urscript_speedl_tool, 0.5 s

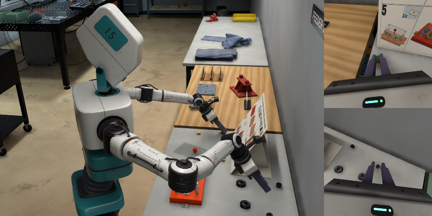R 375 899 1164, 57 82 5, 10 0 -100, 25. L 327 1031 1868, 61 79 10, 15 0 -99, 15. Base. Camera 1059, -1 43 90, 100 3 0

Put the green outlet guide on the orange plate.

speedl(in_tool([0.000, 0.000, 0.000, 0.00, 0.00, 0.00]), a=5) # right
rq_move(206) # right
speedl(in_tool([0.003, 0.109, -0.110, -0.23, 0.01, 0.31]), a=5) # left
rq_move(255) # left
set_base([0.000, 0.000, 0.000])
